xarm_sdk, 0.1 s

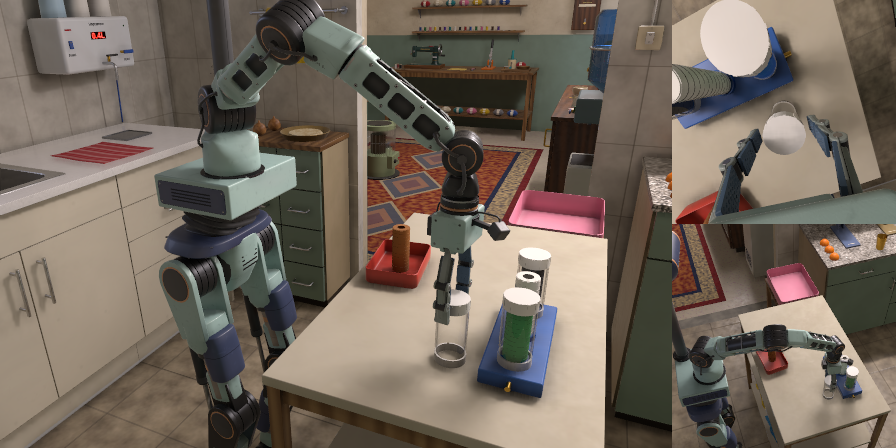R 599 -99 121, 0 -1 -100, -10 -100 1, 80. Base. Camera 829 -948 627, -45 81 -37, 88 48 -2
arm.set_servo_cartesian([598.5, -99.2, 121.1, 179.6, -0.1, -5.5])
arm.set_gripper_position(494)
base.move(0.0, 0.0, 0.0)

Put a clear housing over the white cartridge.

arm.set_servo_cartesian([598.5, -99.1, 121.0, 179.7, -0.1, -5.5])
arm.set_gripper_position(247)
base.move(-0.2, 0.1, 0.0)
